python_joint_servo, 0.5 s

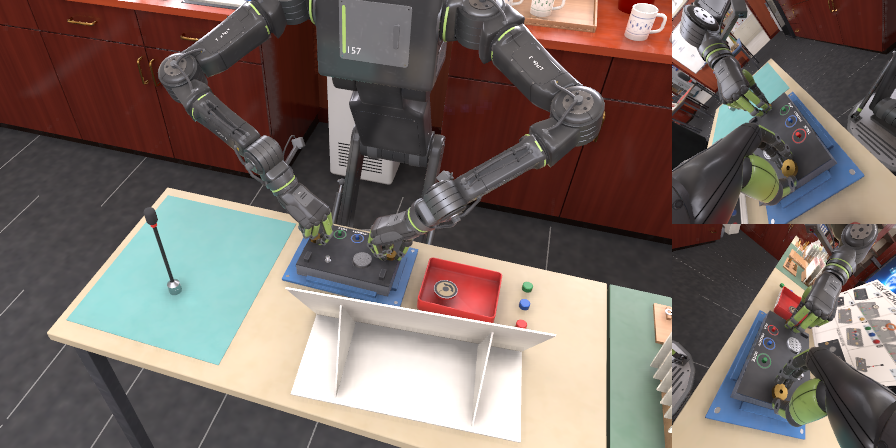R joints 66 37 -90 100 80 -44 -19, 428 -36 865, 0 0 -100, 20 98 0, 17, tips 14 32 124, 24 63 125, 7 64 126, -10 42 56, -22 42 51. L joints 75 48 -101 96 110 -44 -59, 431 140 863, 0 1 -100, 2 100 1, 16, tips 15 -29 124, 24 -62 125, 6 -57 125, -10 -42 56, -22 -42 51. Torso joints 472. Base. Camera 1280 328 1789, -68 -25 -69, -32 95 -2
right.servo_j([1.151, 0.646, -1.569, 1.750, 1.389, -0.764, -0.326])
right.gripper.move(0.017)
right.move_thumb(0.014, 0.032, 0.124)
right.move_index(0.024, 0.063, 0.125)
right.move_middle(0.007, 0.064, 0.126)
right.move_ring(-0.010, 0.042, 0.056)
right.move_little(-0.022, 0.042, 0.051)
left.servo_j([1.313, 0.837, -1.766, 1.669, 1.920, -0.776, -1.029])
left.gripper.move(0.016)
left.move_thumb(0.015, -0.029, 0.124)
left.move_index(0.024, -0.062, 0.125)
left.move_middle(0.006, -0.057, 0.125)
left.move_ring(-0.010, -0.042, 0.056)
left.move_little(-0.022, -0.042, 0.051)
torso.move(0.472)
base.move(0.000, 0.000, 0.000)

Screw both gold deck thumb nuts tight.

right.servo_j([0.708, 0.534, -1.162, 2.000, 0.408, -1.294, 0.818])
right.gripper.move(0.002)
right.move_thumb(0.017, 0.042, 0.121)
right.move_index(0.023, 0.058, 0.124)
right.move_middle(0.006, 0.057, 0.123)
right.move_ring(-0.011, 0.043, 0.055)
left.servo_j([1.315, 0.560, -1.715, 1.318, 2.066, -1.396, -1.880])
left.gripper.move(0.001)
left.move_thumb(0.015, -0.037, 0.122)
left.move_index(0.023, -0.055, 0.123)
left.move_middle(0.006, -0.054, 0.123)
left.move_ring(-0.010, -0.043, 0.056)
left.move_little(-0.021, -0.041, 0.052)
torso.move(0.471)
